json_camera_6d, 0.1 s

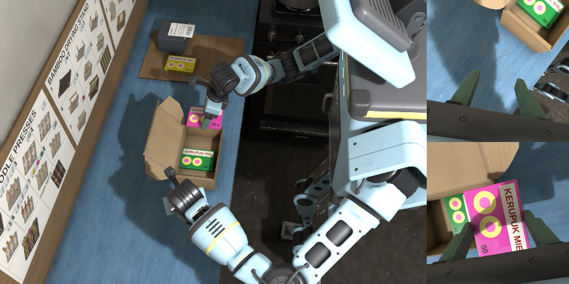R -26 -87 1405, -29 50 82, 13 -83 55, 79. L -82 182 1219, -6 23 97, 96 -26 12, 56. Base. Camera 2048, -1 -56 -83
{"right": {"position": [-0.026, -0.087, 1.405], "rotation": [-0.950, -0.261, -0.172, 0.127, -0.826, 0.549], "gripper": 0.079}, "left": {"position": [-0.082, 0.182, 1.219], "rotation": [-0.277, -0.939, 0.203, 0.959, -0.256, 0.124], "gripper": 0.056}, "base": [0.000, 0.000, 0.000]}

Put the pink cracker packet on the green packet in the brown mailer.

{"right": {"position": [-0.039, -0.035, 1.379], "rotation": [-0.949, -0.267, -0.168, 0.135, -0.825, 0.549], "gripper": 0.074}, "left": {"position": [-0.082, 0.182, 1.219], "rotation": [-0.276, -0.940, 0.202, 0.959, -0.256, 0.124], "gripper": 0.056}, "base": [0.000, 0.000, 0.000]}
